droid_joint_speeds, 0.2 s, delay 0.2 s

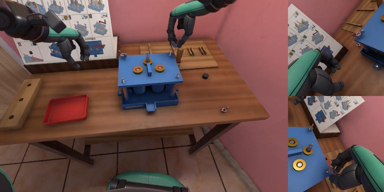R joints 135 38 -125 100 118 -37 0, 544 -51 1023, 2 5 -100, 65 76 5, 9, tips 15 33 125, 24 57 126, 6 57 125, -10 42 56, -22 41 51. L joints 120 84 -104 130 74 -65 41, 457 261 992, 0 -1 -100, -99 17 0, 27, tips 15 -26 125, 24 -68 125, 6 -68 125, -10 -40 66, -21 -39 60. Torso joints 226. Base. Head 6 46. Camera 141 9 1266, 58 8 -81, 11 -99 -2

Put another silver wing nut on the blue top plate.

[-0.06, -0.05, 0.03, -0.01, -0.18, 0.00, 0.24, 1.00, 0.000, 0.000, 0.000, 0.000, 0.000, 0.000, 0.000, 0.000, 0.000, 0.002, 0.005, -0.003, 0.000, 0.000, 0.000, 0.02, 0.02, 0.01, 0.01, 0.02, -0.01, -0.02, 0.71, 0.000, 0.000, 0.000, 0.000, 0.000, 0.000, 0.000, 0.000, 0.000, 0.000, 0.000, 0.000, 0.000, 0.000, 0.000, -0.005, 0.000, 0.000, 0.00, 0.00, 0.00]
